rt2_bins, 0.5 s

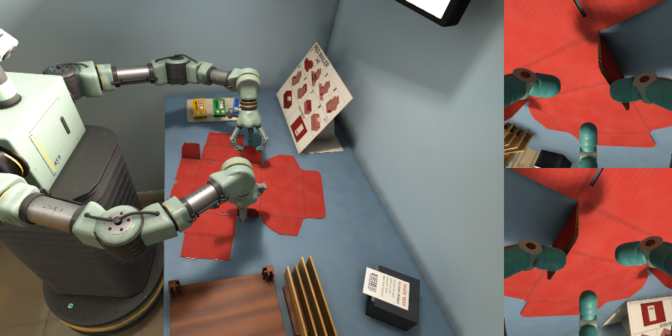R 651 -53 82, 9 37 -92, -2 93 37, 49, tips 0 -29 132, 30 17 136, -29 17 135. L 655 183 84, 9 -38 -92, 6 93 -37, 49, tips 0 29 133, 30 -17 136, -30 -17 136. Base. Camera 651 -631 870, 1 67 -74, 100 4 5

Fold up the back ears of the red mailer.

0 129 169 104 101 128 126 207 128 134 125 116 121 121 140 121 121 128 88 104 155 127 130 210 128 122 124 115 136 121 141 136 121 128 128 128
